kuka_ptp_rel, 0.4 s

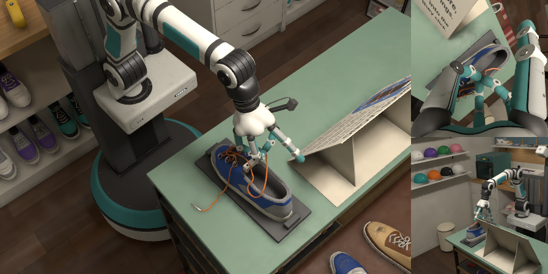R joints -4 11 84 -2 63 95, 669 38 168, 37 0 -93, -1 -100 -1, 2, tips 0 -8 134, 97 -31 142, 6 7 134, -7 8 134, -94 -30 142. Torso joints 453. Base. Camera 1087 -420 1114, -48 33 -81, 66 75 -8

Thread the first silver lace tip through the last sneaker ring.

PTP_REL {A1 -2.90, A2 4.20, A3 -5.53, A4 -1.09, A5 4.24, A6 14.09}
GRIP(0.0)
